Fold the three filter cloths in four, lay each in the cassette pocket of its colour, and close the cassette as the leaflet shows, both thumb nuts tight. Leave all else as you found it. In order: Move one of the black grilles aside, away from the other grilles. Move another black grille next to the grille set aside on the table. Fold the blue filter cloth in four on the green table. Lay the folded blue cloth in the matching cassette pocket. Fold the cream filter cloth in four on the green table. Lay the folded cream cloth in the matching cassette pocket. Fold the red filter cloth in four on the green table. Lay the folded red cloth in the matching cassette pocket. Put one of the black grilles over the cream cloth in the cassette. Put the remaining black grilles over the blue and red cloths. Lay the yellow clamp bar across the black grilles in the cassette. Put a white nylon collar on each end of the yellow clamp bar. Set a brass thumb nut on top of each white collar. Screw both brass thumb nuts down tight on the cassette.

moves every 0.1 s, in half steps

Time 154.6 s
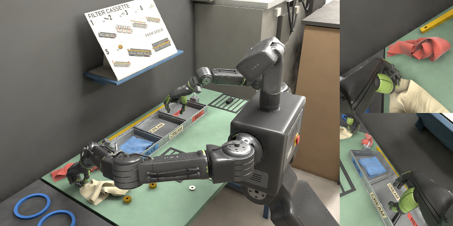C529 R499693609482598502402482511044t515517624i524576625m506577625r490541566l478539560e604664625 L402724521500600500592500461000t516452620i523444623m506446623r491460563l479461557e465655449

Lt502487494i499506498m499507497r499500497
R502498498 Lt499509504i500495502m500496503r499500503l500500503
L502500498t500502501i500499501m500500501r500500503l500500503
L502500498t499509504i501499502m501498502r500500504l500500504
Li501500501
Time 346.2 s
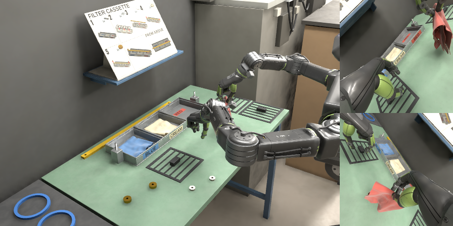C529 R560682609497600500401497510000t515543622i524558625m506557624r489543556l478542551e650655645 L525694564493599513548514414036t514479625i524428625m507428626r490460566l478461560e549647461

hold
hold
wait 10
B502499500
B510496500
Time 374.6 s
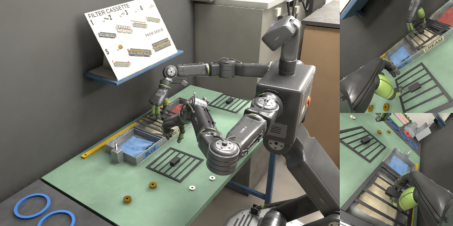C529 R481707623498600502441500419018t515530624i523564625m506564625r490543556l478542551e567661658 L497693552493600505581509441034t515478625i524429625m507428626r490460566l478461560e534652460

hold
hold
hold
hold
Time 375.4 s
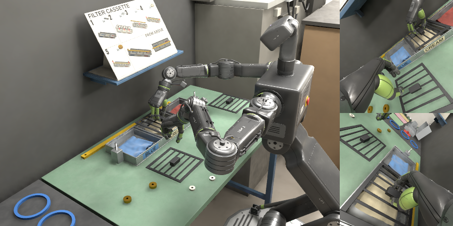C529 R480709624499600501441500419018t515530624i523564625m506563625r490543556l478542551e566662658 L496693552493600505581508441034t515478625i524429625m507428626r490460566l478461560e533652460

R504510504
R504510502
R502510502
R502506502
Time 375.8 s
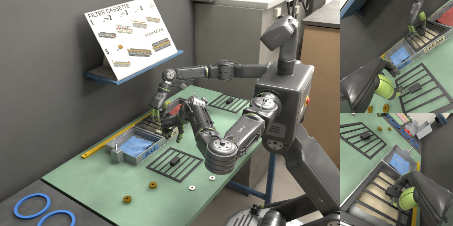C529 R480712624499600501441500419018t515530624i523564625m506563625r490543556l478542551e566664658 L496693552493600505581509441034t515478625i524429625m507428626r490460566l478461560e533652460

hold
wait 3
R504496502
hold
R504496502
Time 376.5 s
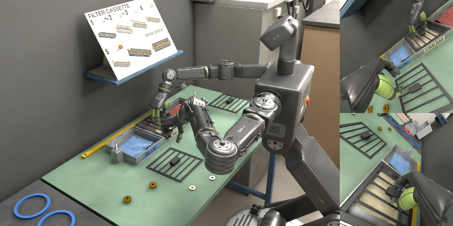C529 R480712624499600501441500419018t515530624i523564625m506564625r490543556l478542551e567664658 L496693552493600505581509441034t515478625i524429625m507428626r490460566l478461560e533652460

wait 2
R504500502
R504504502
R502506500
R502504500
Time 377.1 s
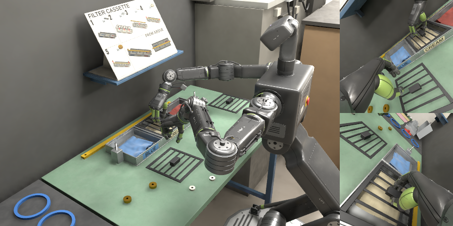C529 R480713624499600501441500419018t515531624i523564625m506564625r490543556l478542551e567664658 L496693552493600505581509441034t515478625i524429625m507428626r490460566l478461560e533652460

R502504500
R502504500
R502504500
R502504500
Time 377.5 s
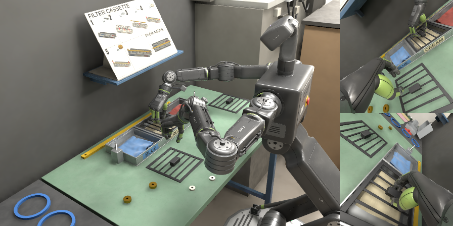C529 R480714624498600501441500419018t515530624i523564625m506563625r490543556l478542551e566665657 L496693552493600505580509441034t515478625i524429625m507428626r490460566l478461560e533652460

R502504500500502500500
hold
hold
R504502502t500505499i500498499m501498499
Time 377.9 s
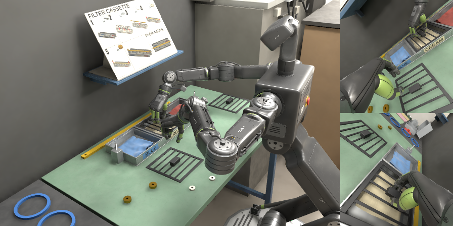C529 R480715624499600501440500420018t515530624i523563625m506563624r490543556l478542551e566665657 L496693552493600505581509441034t515478625i524429625m507428626r490460566l478461560e533652460

R504500502t500502500i500499500m500499500
Rt500499500i500501500m500501500
R504494500t500499500i500501500
R504474500t500497500i500503500m500503500
R502452500t500500499i500501500m500501500
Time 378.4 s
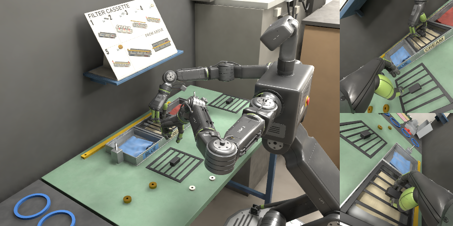C529 R480713624499600501440500420022t515528624i523565625m506565625r490543556l478542551e567664658 L496693552493600505581508441034t515478625i524429625m507428626r490460566l478461560e533652460

R502442502t500495500i500505500m500505500r500499502l500499501
R504448502m500505500r500497503l501497503
R504466500i500504500r500498506l500499504
Rr500499504l501498504
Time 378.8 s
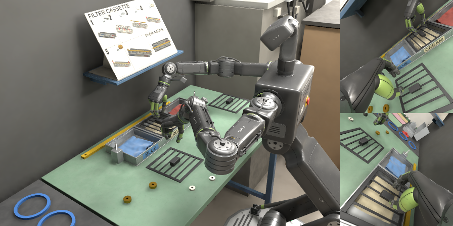C529 R480703624499600501440500420031t514524624i523570625m506570625r490540559l478540553e566660658 L496693552493600505581509441034t515478625i524429625m507428626r490460566l478461560e533652460

Ri500501500r500500503l501499505
R502498502t501499500r500501504l501499504
R506496504l500500504
R523492513500508500500r500500502l500500502e520498533 L504504502
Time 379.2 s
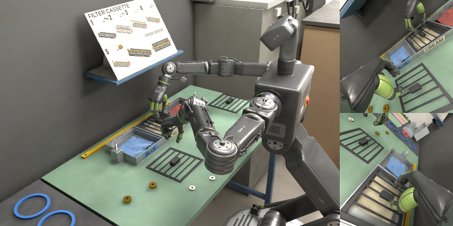C529 R480703624499600501440500420033t515523624i523571625m506571625r490541564l479539559e566660659 L496693552493600505581508441034t515478625i524429625m507428626r490460566l478461560e533652460

R544490523500516502500r500500502e540496565 L504512502498500498500
R554490530498520502500e553496575 L504514502
R556490530496520502500r500500501 L504514502498500498500
R554490526496520500500 L504514502
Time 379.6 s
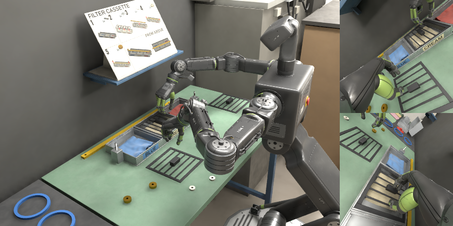C529 R490701630497600501430499429033t515523624i523571625m506571625r490541566l479539560e577659674 L496696553494600504581507441034t515478625i524429625m507428626r490460566l478461560e533652461

R554488526498520500500 L504514500498500498500
R552488527498518500500 L502514500498500498500
R554490528498518500500 L502514502500500498500
R554490528498520500500 L504514502500500496500
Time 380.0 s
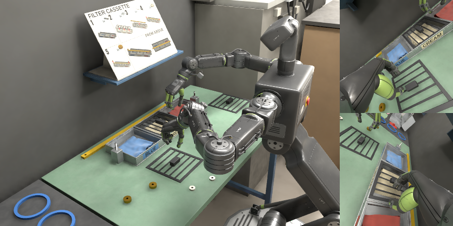C529 R501699636497600500420497440033t515523624i523571625m506571625r490540566l479539560e589658684 L496700553496600503581505441034t515478625i524429625m507428626r490460566l478461560e532653461

R554488528498520500500 L506514502
R552488529498520500500 L504514502498500498500
R552490529498520500500e556490530 L504514502498500498500
R554490528498518502500e558488528 L502514502498500498500
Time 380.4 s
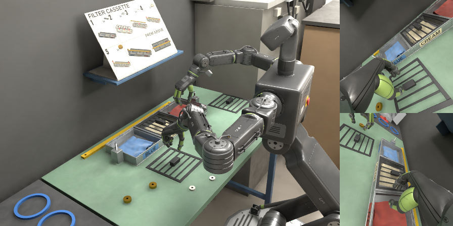C529 R511697641496600499413496451033t515523624i523571625m506571625r490540566l479539560e601656691 L497703553498600502581503441034t515478625i524429625m507428626r490460566l478461560e531653462

R554490528498518502500 L504514502498500498500
R554490528498520500500 L504514500498500498500
R554490530498520500500 L504512500
R557500538500524498500 L502508502
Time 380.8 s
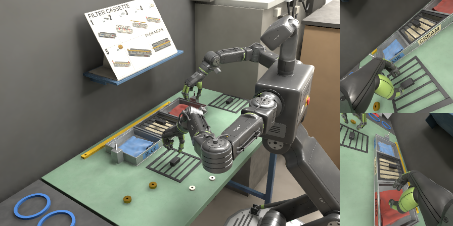C529 R524695648495600498406494466033t515523624i523571625m506571625r490540566l479539560e614655696 L497707553500600500581500441034t515478625i524429625m507428626r490460566l478461560e530653463

R559510546500530498500 L502502502
R561514550500532498500
R561514550500532498500
R561514550500532498500
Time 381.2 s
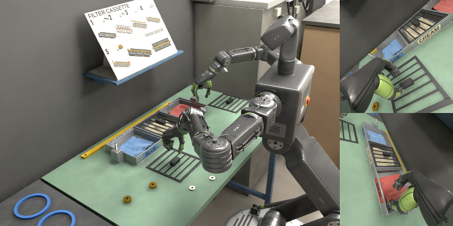C529 R537698658496600499401495489033t515523624i523571625m506571625r490540566l479539560e630656699 L497707553500600500581500441034t515478625i524429625m507428626r490460566l478461560e530653463

R561514550500530498500
R561514550500530496500
R561514550500532498500
R561514550500532498500
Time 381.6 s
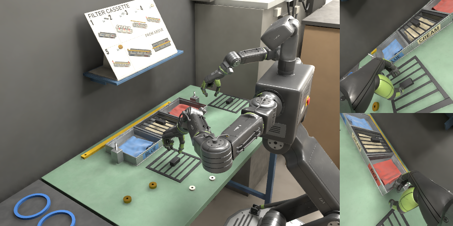C529 R550702669497600500401497513033t515523624i523571625m506571625r490540566l479539560e646656698 L497707553500600500581500441034t515478625i524429625m507428626r490460566l478461560e530653463

R562514552500532498500
R560514552500532498500
R559516550500532496500
R559514550500532496500
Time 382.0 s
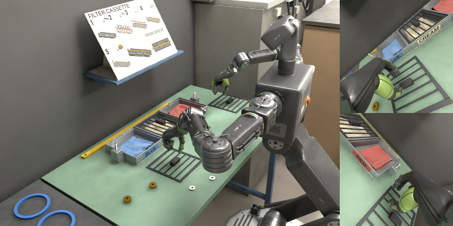C529 R563705680498600500407498537033t515523624i523571625m506571625r490540566l479539560e660655695 L497707553500600500581500441034t515478625i524429625m507428626r490460566l478461560e530653463

R561514550500532498500
R561514550500532498500
R555514546500530498500
R534508528500518498500
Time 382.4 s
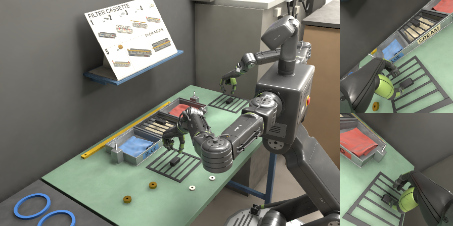C529 R576708691500600500418500558033t515523624i523571625m506571625r490540566l479539560e672653690 L497707553500600500581500441034t515478625i524429625m507428626r490460566l478461560e530653463

R511502509
hold
R498498500
hold
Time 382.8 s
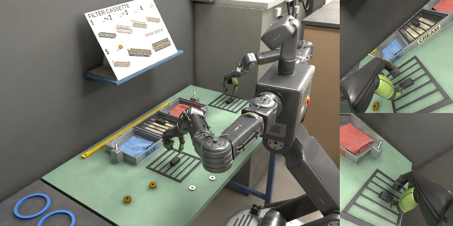C529 R577709692500600500420500560033t515523624i523571625m506571625r490540566l479539560e673653689 L497707553500600500581500441034t515478625i524429625m507428626r490460566l478461560e530653463

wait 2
R498500500
hold
R498500498
hold
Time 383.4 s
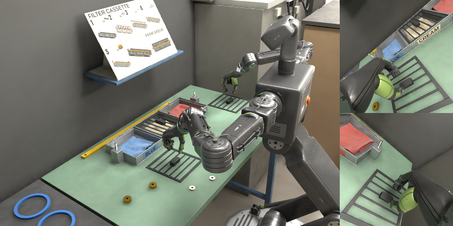C529 R577709692500600500420500560033t515523624i523571625m506571625r490540566l479539560e673653690 L497707553500600500581500441034t515478625i524429625m507428626r490460566l478461560e530653463

hold
R502518500 L500520498
R504538498 L500540498500500498500
R504546498500502500500 L500548500
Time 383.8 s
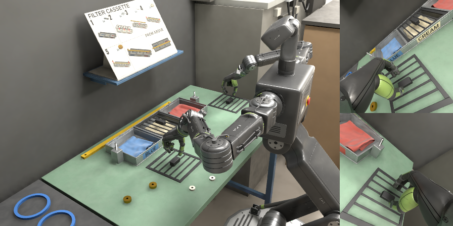C529 R577713692500600500420500560033t515523624i523571625m506571625r490540566l479539560e672653690 L497712553500600500581500441034t515478625i524429625m507428626r490460566l478461560e530654463

R504544498 L498546500
R502534498 L498536498
R500522500 L500524498
R500518500 L502516500
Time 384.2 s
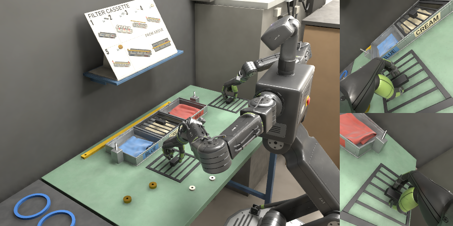C529 R578721692500600500420500560033t515523624i523571625m506571625r490540566l479539560e671654690 L497720553501600500581500441034t515478625i524429625m507428626r490460566l478461560e529655464

R500516498 L502514500
L500510500498500500500
R502502500
hold
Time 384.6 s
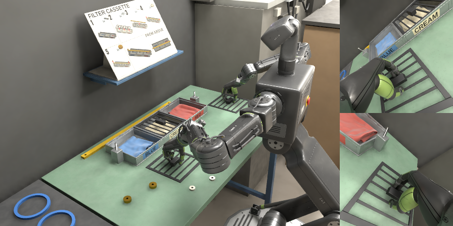C529 R578723692500600500420500560033t515523624i523571625m506571625r490540566l479539560e671655691 L497722553501600499581499441034t515478625i524429625m507428626r490460566l478461560e528655465

hold
R500498500i500501500m500501500 Lt500498500m500501500
Rt500504500i500499500m500499500r500500499l500500499 Lt501494499i499503500m499504499r500500499l500500499
Rt500502500i500498500m500498500r500499500l501500500 Lt500499500i500501500m500501500r500501500l501500500
Rt500503500i500499500m500499500r500500499 Lt500495499i500503500m500503499r500500499
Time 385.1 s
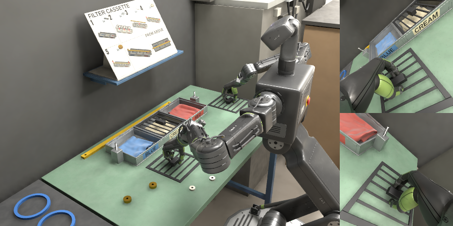C529 R578723692500600500420500560030t515525624i523570625m506570625r490540565l479539559e671655691 L497722553500600499581499441029t515474624i523431625m506431625r490460566l479461559e528655465

Rt499500500i500499500m500499500r500500501l500500501 Lt500501500i500501500m500501500r500500501l500500501
R500498500t500503500r500501500l500501500
Rt500502500i500497500m500497500r500500501l500500501 Lt500501500
Rt500503500i500499500m500499500r500500499l500500499 Lt500496499i500503499m500502499r500500499l500500499
Rt500500501i500498500m500498500r500499500l500499500 Lt500498500i500502500m500502500r500500499l501500500
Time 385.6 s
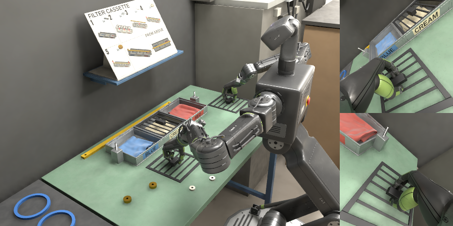C529 R578723692500600500420500560025t515527624i523568625m506568625r490540566l479539560e671655691 L497722553500600499581499441027t515474624i523432625m506432625r490460566l478461560e528655465

Rt500503500i500500501l500500499 Lt500498500m500502500l501500499
Rt500499500i500499500r500500501l500500501 Lt501495499i500503499m500503499r500500497l500500497
Lt501493499i500504499m500504499l500500497
Rt500501500i500497500m500497501 Lt500502500i500499500m500499500r500500501l500500501
Rt500505499i500498500m500499500r500500499l500500499 Lt499500500i500500501m500501500r500500502l500500502
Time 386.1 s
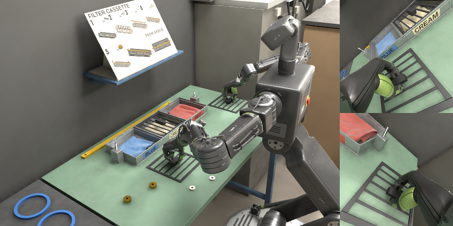C529 R578723692500600500420500560023t515528624i523566625m506566625r490540566l478539560e671655691 L497722553500600499581499441022t515471624i524434625m506434625r490460564l479461558e528655465

Rt500509498i500496499m500498499r500500497l501500497 Lt500495499i499503500m500503499r500499499l500500499
Rt500509498i500496499m500497498 Lr500500497
Rr500500497l501501497 Lt501494499i500504499m500504499r500500497l501499497
Rr500500497l501501497 Lr500500497l501499498
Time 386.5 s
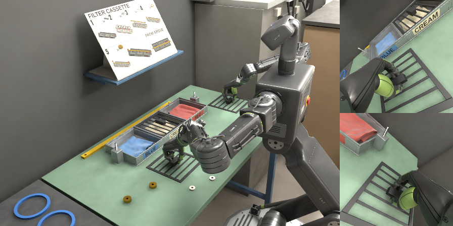C529 R578723692500600500420500560019t515532624i524565625m506565625r490540563l479539557e671655691 L497722553500600499581499441019t515469624i523436625m506436625r490460562l479460556e528655465

Rr500500497 Lr500500497l501499498
Ri499496499r500500497l500500498 Lt500494499l500500498
Rr500500497l500500498 Lr500500497l500500498
hold
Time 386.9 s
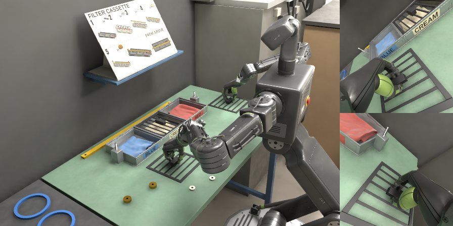C529 R578723692500600500420500560019t515532624i523565625m506565625r490540559l479540554e671655691 L497722553500600499581499441019t515469624i524436625m506436625r490460559l479460553e528655465

Rt501506498r500501497l500501498 Lt500493498i499504499m500504499r500499498l500499498
hold
hold
R500492500r499501499l500501499 L500492500r499499499l500499499
R500486500 L500486500
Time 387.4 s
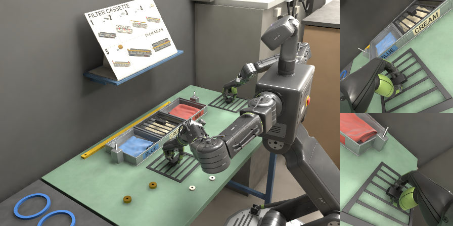C529 R578722692500600500420500560019t515532624i523565625m506565625r490541557l478541552e671655690 L497721553500600499581499441018t515469624i523436625m507436625r490459557l478458551e528655465

R500484500 L500484500
R502480496r500502499 L502482498r500499499
R501464486 L502462498
R502446476 L504444498
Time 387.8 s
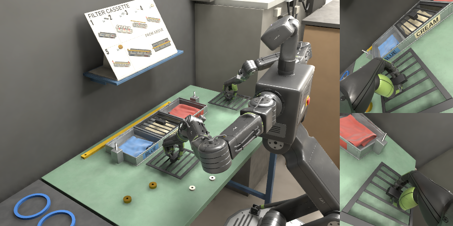C529 R578716690500600500420500560019t515532624i523565625m506565624r490543556l478542551e672654690 L497715553500600499581499441018t515469624i523436625m507436625r490458556l478458551e529654464

R504436472 L506438498
R504440472 L506442498
R503464484 L502464498
R500488494500500500500 L500486500
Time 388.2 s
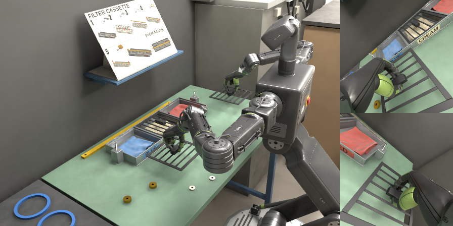C529 R579707686500600500420500560019t515532624i523565625m506565624r490543556l478542551e673653689 L498706552500600499581499441018t515469624i523436625m507436625r490458556l478458551e531653462

hold
hold
hold
hold
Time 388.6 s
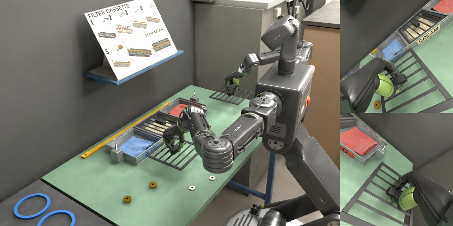C529 R578707686500600500420500560019t515532624i523565625m506565624r490543556l478542551e673653690 L498705552500600499581499441018t515469624i523436625m507436625r490458556l478458551e531653463

R493498484500486500500 L496498502502514500500
R486496469500472500500 L494498504502528500500
R481496461500466500500 L492498507500534500500
R481498461500466500500 L492498507500534500500
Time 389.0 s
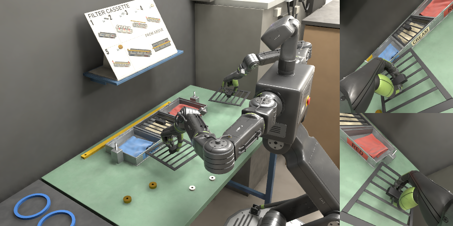C529 R575707679500600500410500543019t515532624i523565625m506565624r490543556l478542551e672653690 L497705554500600499567499426018t515469624i523436625m507436625r490458556l478458551e532653462

R481498461500466500500 L492496507502534500500
R481496461500466500500 L492496507502534500500
R482496463500466500500 L494498506500534500500
R482498463500466502500 L495498508500536500500
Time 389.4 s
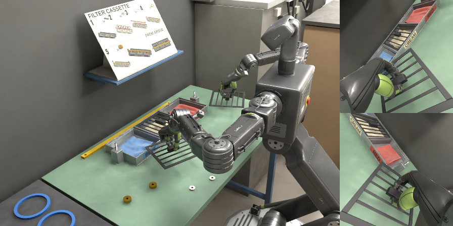C529 R571707671500600501402500519018t515532624i523565625m506565624r490543556l478542551e668654692 L495705555500600500546499411018t515469624i523436625m507436625r490458556l478458551e531653462

R484498463500466500500 L493496509502536500500
R483498461498466500500 L493496509502534502500
R481496461498466500500 L494498506500534502500
R482498463500466500500 L494498506500534500500
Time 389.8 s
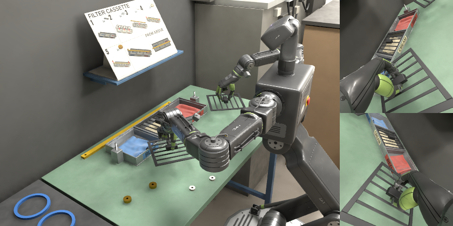C529 R567706663500600500400500493019t515532624i523565625m506565624r490543556l478542551e662656694 L494705557500600500521500402018t515469624i523436625m507436625r490458556l478458551e528653464

R474498472500468500500 L489498511500532500500
R466498478498470500500 L483498511500532500500
R463496480498470500500 L481498513500530502500
R465498480500470502500 L481498513500530502500
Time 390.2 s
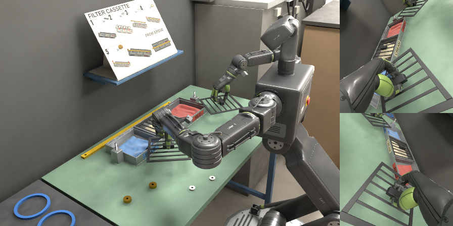C529 R560706658500600499405500470019t515532624i523565625m506565624r490543556l478542551e653658697 L490705560499600500498500400018t515469624i523436625m507436625r490458556l478458551e523654469

R465498480500470502500e448504507 L481498513498530502500
R465498480498470500500 L483498513498530500500
R465496480498470500500 L483498513500530500500e470496532
R465498480500470502500 L483498513500530502500t501493498i500503499m499505498r500499500
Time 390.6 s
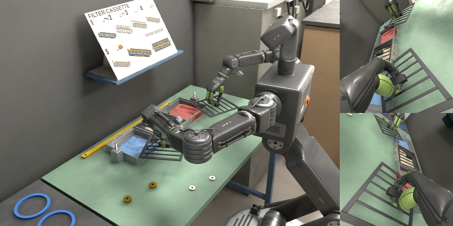C529 R552707654501600499413500451019t515532624i523565625m506565624r490543556l478542551e642660698 L486705562499600500478500402018t515469624i523436625m507436625r490458556l478458551e517654476

R465496480500470502500 L481496513500530502500
R467496480500472500500 L483498513500530502500
R464498478500472500500 L483498513500530502500
R464498478498470500500 L483496513498530502500
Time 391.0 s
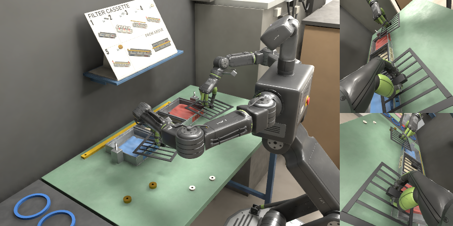C529 R543707649500600499427499431019t515532624i523565625m506565624r490543556l478542551e629662698 L481705566497600501454499411018t515469624i524436625m506436625r490457556l478458551e511654484

R465496480498470502500 L483496513498530500500
R465498484500472502500 L479498515500528500500
R454500505500482500500 L464498524500516502500
R444500528e449498487 L448500536e470498566
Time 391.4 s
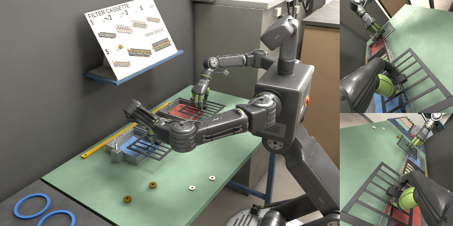C529 R533707648501600498440499420018t515532624i523565625m506565624r490543556l478542551e617664696 L474705571497600501440499420018t515469624i524436625m506436625r490457556l478458551e506655494

R440500538 L441500540e471494576
R441500540 L439500540
R440500538 L439498540
R440498538 L441500540
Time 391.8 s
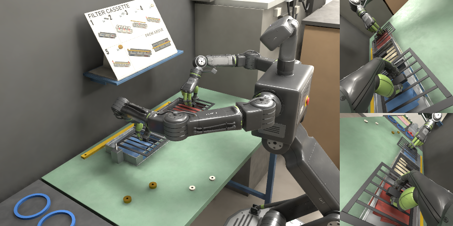C529 R521707656501600498440499420018t515532624i523565625m506565624r490543556l478542551e607664693 L462706579497600501440499420018t515469624i524436625m506436625r490457556l478458551e501655512

R450500531 L450500533
R462500525 L460498527
R467498522 L465496522498500502500
R477498516 L479496517
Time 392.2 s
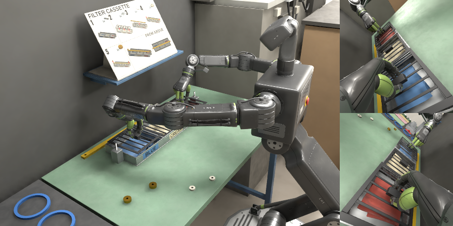C529 R511708663501600498440499420018t515532624i523565625m506565624r490543556l478542551e598665689 L451706586497600500440499420018t515469624i524436625m506436625r490457556l478458551e500656532

R490498507 L495496508
hold
hold
hold
